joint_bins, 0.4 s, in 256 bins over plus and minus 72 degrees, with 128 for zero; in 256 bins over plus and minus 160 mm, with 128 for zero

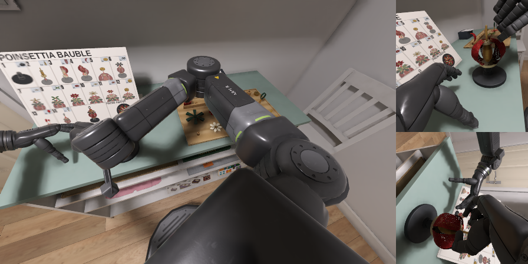R joints 93 21 -89 127 34 -93 33, 452 -12 942, 55 -39 -74, 58 82 -1, 20, tips 17 23 107, 17 71 108, 7 44 74, -10 40 65, -21 39 59. L joints 67 21 -43 51 105 -86 -48, 563 86 861, -37 -39 -84, -31 91 -29, 96, tips 15 12 123, 21 -106 124, 4 -106 125, -13 -107 122, -28 -104 102. Torso joints 230. Base. Head -43 49. Camera 100 -52 1309, 40 -44 -80, -67 -74 7

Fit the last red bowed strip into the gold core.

131 126 133 129 134 124 128 52 128 128 128 128 128 128 128 128 128 128 128 128 128 128 128 128 128 128 128 128 128 128 255 128 128 128 128 128 128 128 128 128 128 128 128 128 128 128 128 128 128 128 128 128
